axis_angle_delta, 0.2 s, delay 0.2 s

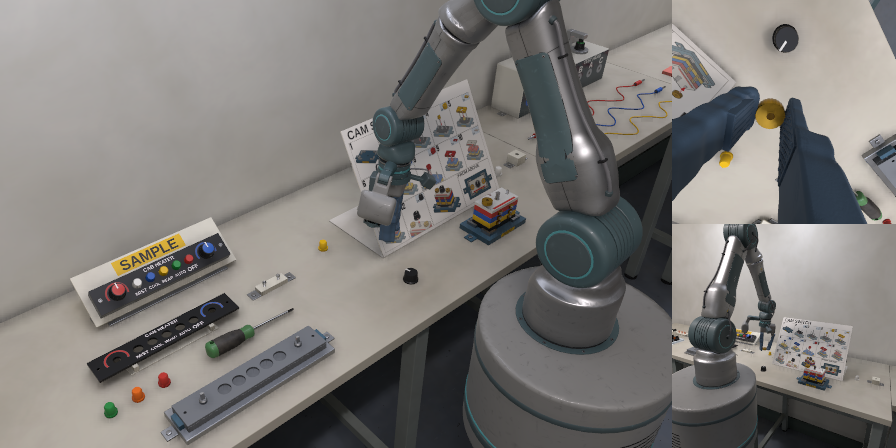R 420 109 114, -6 9 -99, -66 74 10, 23. Base. Camera -475 775 956, 69 -42 -59, -52 -86 0

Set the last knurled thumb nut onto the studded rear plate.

position: 0.3 -11.2 0.4; rotation: -0.02 0.01 1.00 36.1; gripper: 1.5
base: 0.0 0.0 0.0
